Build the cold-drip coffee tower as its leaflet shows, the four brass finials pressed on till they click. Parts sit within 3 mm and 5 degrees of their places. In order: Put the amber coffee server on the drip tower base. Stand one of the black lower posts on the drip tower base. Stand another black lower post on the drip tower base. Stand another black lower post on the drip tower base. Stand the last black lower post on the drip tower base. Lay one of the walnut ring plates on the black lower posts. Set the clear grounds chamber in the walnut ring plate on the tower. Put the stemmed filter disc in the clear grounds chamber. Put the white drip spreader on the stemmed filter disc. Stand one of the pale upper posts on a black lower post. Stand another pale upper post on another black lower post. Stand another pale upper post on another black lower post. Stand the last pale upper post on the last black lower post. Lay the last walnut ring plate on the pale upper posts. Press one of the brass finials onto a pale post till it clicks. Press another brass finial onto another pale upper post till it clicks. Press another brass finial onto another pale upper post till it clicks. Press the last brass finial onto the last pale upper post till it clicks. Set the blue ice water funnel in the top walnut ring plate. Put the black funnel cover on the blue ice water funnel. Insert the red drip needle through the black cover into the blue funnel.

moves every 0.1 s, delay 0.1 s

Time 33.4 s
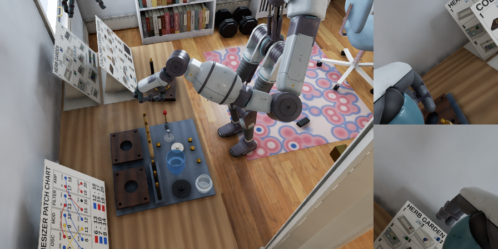C553 R392678541500600501409500460119t521486652i530630654m506630655e461649654 L462740455496600498599505514015t524466633i526417635m509446593e598717433

L505501441501505500500
L505502441500505500500
L505504441500505500500
L505504440500505500500
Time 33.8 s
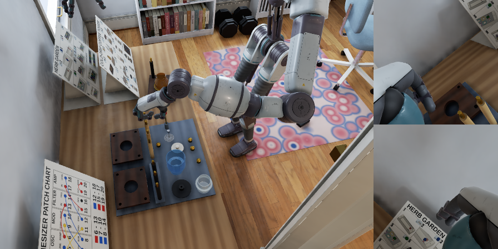C553 R392677541500600501409500460119t521486652i530630654m506630655e461649654 L464741431496600499600504507015t524466633i526417635m509446593e603709426

L505506441501505500500
L506509441501504500500
L506511443500504500500
L505512449500504500500
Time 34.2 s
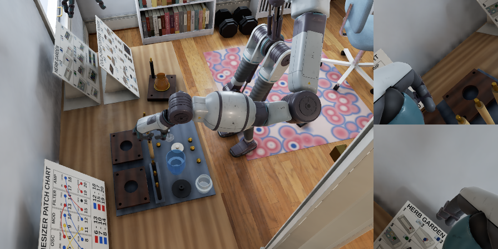C553 R392677541500600501409500460119t521486652i530630654m506630655e461649654 L466745407496600500600504501015t524466633i526417635m509446593e605704423

L503513458500504500500
L502514470
L502511481499501500500
L501506491
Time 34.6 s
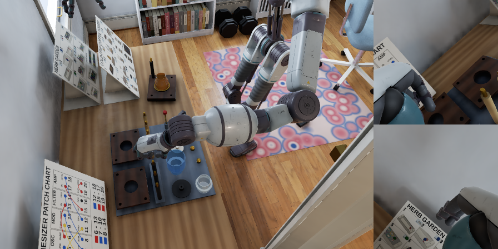C553 R392678541500600501409500460119t521486652i530630654m506630655e461649654 L467750394497600501600503497015t524466633i526417635m509446593e602703422

hold
hold
hold
L500500500
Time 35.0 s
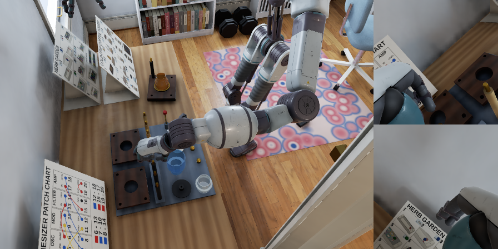C553 R392677541500600501409500460119t521486652i530630654m506630655e461648654 L467750393497600500600503497015t524466633i526417635m509446593e602703422

L500505500
L500514499
L500522500
L500525500
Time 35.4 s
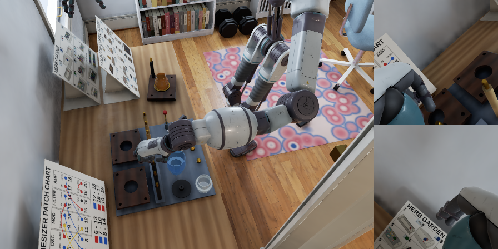C553 R392677541500600501409500460119t521486652i530630654m506630655e461649654 L467755393497600500600503497015t524466633i526417635m509446593e602705423

L500523500
L500521500
L500516500t500496500i500504500
L500511500t500495500i500505500
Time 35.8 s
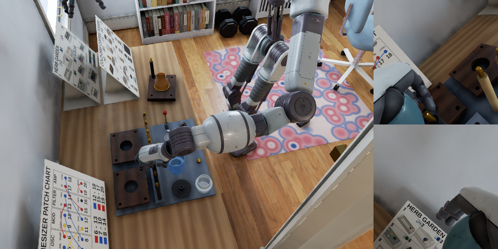C553 R392677541500600501409500460119t521486652i530630654m506630655e461648654 L467763393497600500600503497014t524466633i526418635m509446593e601708425

L500505500i500505500
L500502500i501505500
Lt500499500i501505500
Lt500499500i501505500
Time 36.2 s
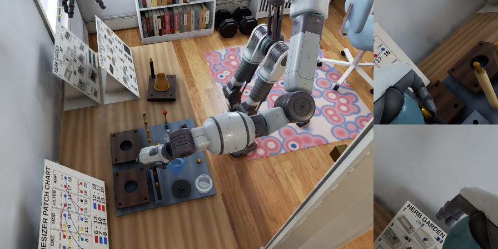C553 R392677541500600501409500460119t521486652i530630654m506630655e461648654 L467765393497600500600503497006t524461633i527425636m509446593e601708426

Lt500502500i500502500
Lt500496497i500505497m500500499
L500498500t501489494i501510494m500500496
L500495500t502484492i503514492
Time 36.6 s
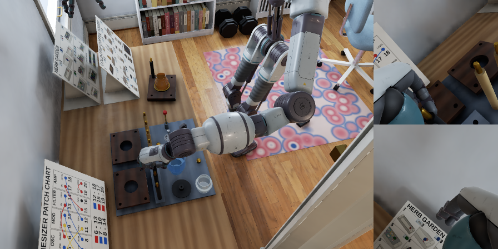C553 R392677541500600501409500460119t521486652i530630654m506630655e461649654 L467765393497600500600503497004t524461632i527428634m509446591e601708426

L500487500t502485494m500500496
L500478500t502484494i503514493m500500496
L500474500m500500496
L501477500m500500496
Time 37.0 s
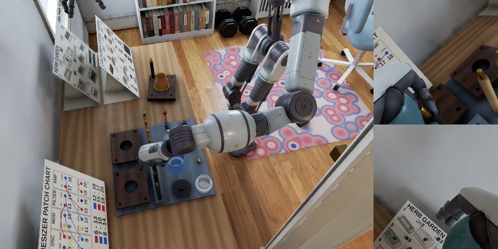C553 R392677541500600501409500460119t521486652i530630654m506630655e461648654 L467757393496600500600504497002t524459632i528427635m509446586e602706424

L501486500m500500496
L500493500
Li501515492m500500496
hold
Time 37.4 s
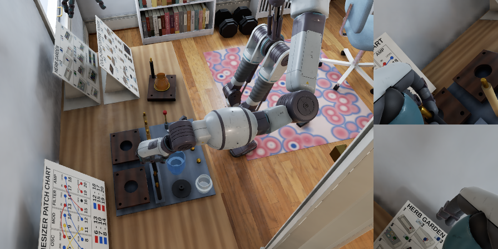C553 R392677541500600501409500460119t521486652i530630654m506630655e461649654 L467754393497600500600503497002t523459632i528427635m509446582e602705423

hold
L500488503m500498498
L500474508
L498458514
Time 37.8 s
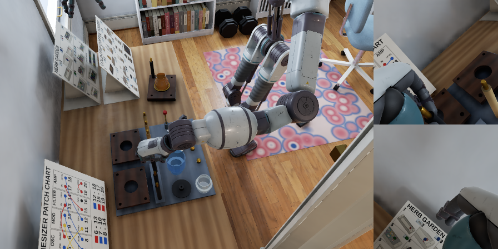C553 R392677541500600501409500460119t521486652i530630654m506630655e461649654 L467749394496600500600504497003t523459632i527427635m509444578e603703422

L498452521
L497450528e500485492
L496454535501501500500
L495461542
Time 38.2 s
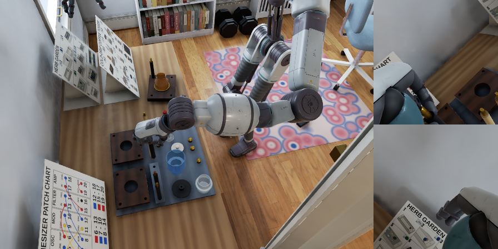C553 R392677541500600501409500460119t521486652i530630654m506630655e461648654 L465730405496600500600504497003t523459632i527427635m509444578e603698420

L495468547
L494477552
L493484555
L493493558501500500500
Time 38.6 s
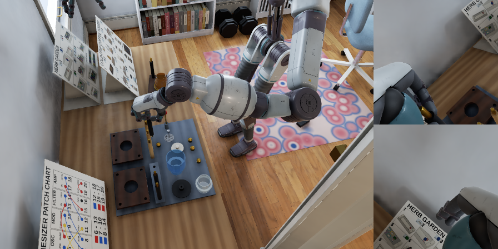C553 R392677541500600501409500460119t521486652i530630654m506630655e461648654 L463719425496600500600504496003t523459632i527427635m509444578e600699420

L493498558
L493504558
L492508557
L493513556
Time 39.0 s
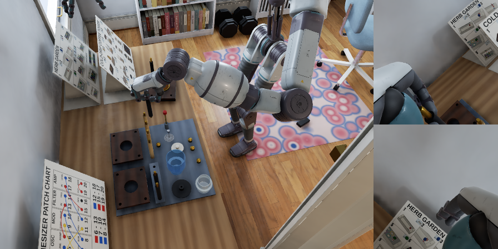C553 R392677541500600501409500460119t521486652i530630654m506630655e461648654 L461720448496600501600504496003t523459632i527427635m509444578e594704425

L493516556501500501500t504485494
L493519556
L493521554
L493523552
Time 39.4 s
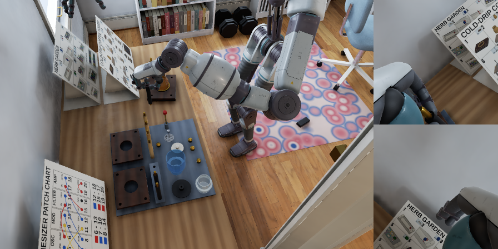C553 R392677541500600501409500460119t521486652i530630654m506630655e461648654 L458727471495600501600505497003t524459633i527427635m509444578e588712432

L493526552
L494528552
L494528551500500501500
L494530550
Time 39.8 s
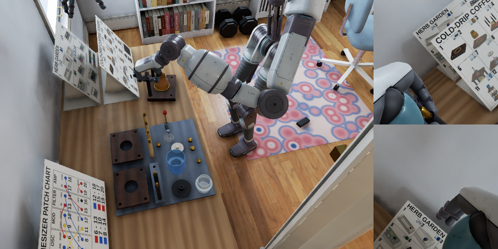C553 R392677541500600501409500460119t521486652i530630654m506630655e461648654 L456738492495600501600505497003t524459633i527427635m509444578e583721442

L494532547
L494530541
L496527533e495514519
L497522524e497510513
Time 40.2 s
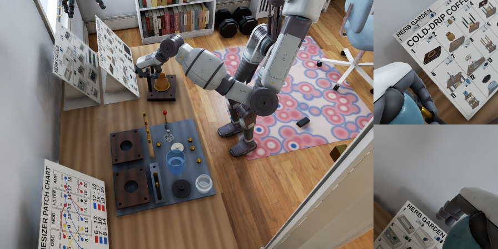C553 R392677541500600501409500460119t521486652i530630654m506630655e461648654 L454750509495600501600505496003t524459633i527427635m509444578e579729453

L498515515
L499508508
hold
hold
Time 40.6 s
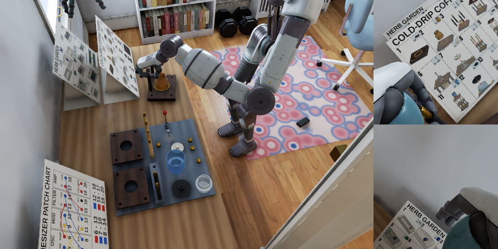C553 R392677541500600501409500460119t521486652i530630654m506630655e461648654 L453754513494600501600506496003t524459633i527427635m509444578e579731455

hold
L500508499
L500515499
L501517499
L500511500
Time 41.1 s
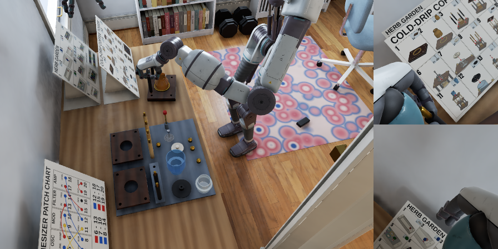C553 R392678541500600501409500460119t521486652i530630654m506630655e461649654 L453758513494600501600506496003t524459633i527427635m509444578e581732456

L500508500
L500508500
L500506500
L500503500
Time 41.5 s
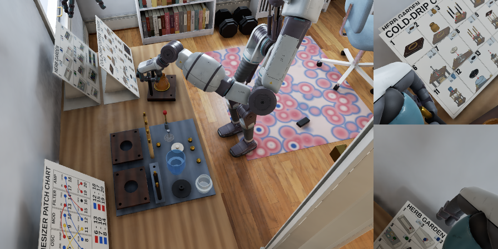C553 R392677541500600501409500460119t521486652i530630654m506630655e461648654 L453762513494600501600506496003t524459633i527427635m509444578e581733456

hold
hold
hold
L500503500
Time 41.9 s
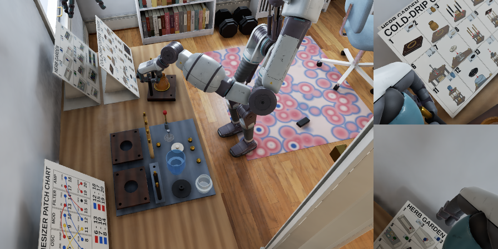C553 R392677541500600501409500460119t521486652i530630654m506630655e461648654 L453762513494600501600506496003t524459633i527427635m509444578e582733456

L500505500t502489495i502512494
L500505500t501496498i501504498
Lt500501500i500499500
hold
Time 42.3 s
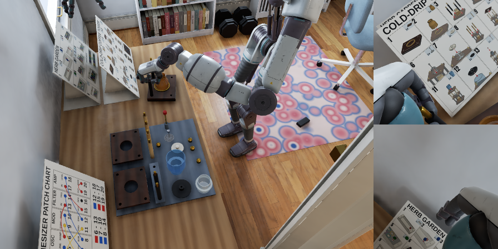C553 R392677541500600501409500460119t521486652i530630654m506630655e461648654 L453764513494600501600506496005t524460633i527426635m509444578e582733457

Lt500501500i500499500
Lt500501500
Lt500503500i499497500
Lt501507500i499492499m500501504
Lm500502509
Lt500502501i499496500m500502509
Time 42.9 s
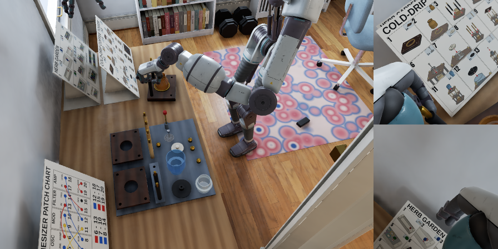C553 R392677541500600501409500460119t521486652i530630654m506630655e461648654 L453764513494600501600506496013t524466633i526420635m509445580e582733457

Lm500501509
Lt500498500m500500506
L500499500
Lm500499502
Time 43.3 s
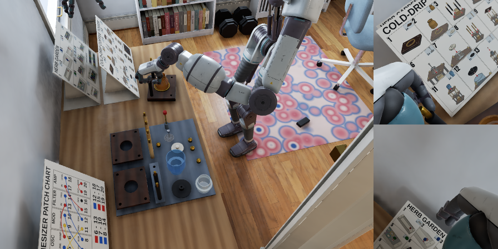C553 R392677541500600501409500460119t521486652i530630654m506630655e461648654 L453764513494600501600506496014t524466633i526418635m509446591e582733457

hold
Lm500500501
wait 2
L500487500
L500473500t500501500i500499500
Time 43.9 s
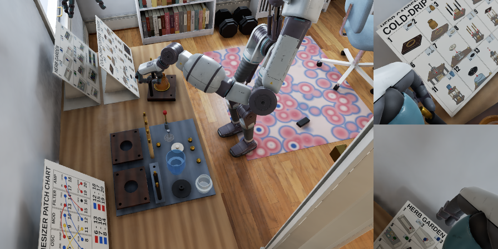C553 R392677541500600501409500460119t521486652i530630654m506630655e461649654 L453763513494600501600506496013t524465633i526418635m509446593e582733457

L500457500
L501453498
L501459492
L502472484499499499500e494486486
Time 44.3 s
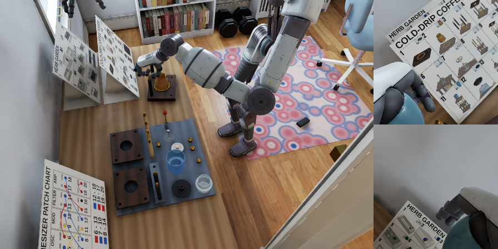C553 R392677541500600501409500460119t521486652i530630654m506630655e461648654 L453747512494600501600507496014t524466633i526417635m509446593e577728454

L505482468499498499500
L506483453500497499500
L508487443500496499500
L508491441500496500500
